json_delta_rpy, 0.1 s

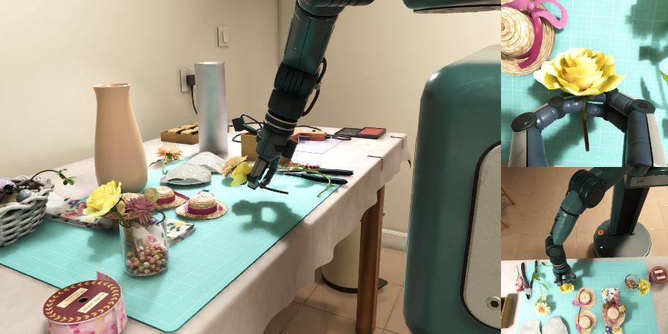R 532 -387 783, 36 4 -93, 12 -99 0, 0, tips 0 -9 107, 10 6 109, -10 6 109. Camera 138 290 1055, 49 -82 -28, -86 -51 -3

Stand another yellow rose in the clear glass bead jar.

{"arm": {"position": {"x": -0.9, "y": 10.9, "z": 19.6}, "rotation": {"roll": 1.1, "pitch": -4.2, "yaw": -0.1}}}
